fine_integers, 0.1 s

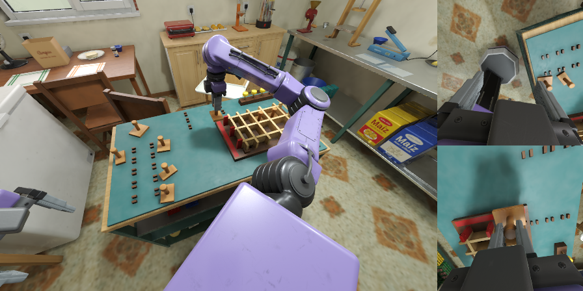R 427 -473 172, 1 0 -100, 83 -55 1, 22. L 370 110 251, 0 0 -100, 48 -88 0, 94. Base. Head -52 52. Camera 96 -60 561, 38 -49 -78, -79 -61 0
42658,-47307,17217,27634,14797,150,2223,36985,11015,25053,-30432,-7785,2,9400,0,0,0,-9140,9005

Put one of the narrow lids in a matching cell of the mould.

36037,-49935,17318,27647,14927,-15,0,36995,11038,25048,-30433,-7785,-12,9400,0,1,1,-9133,9005
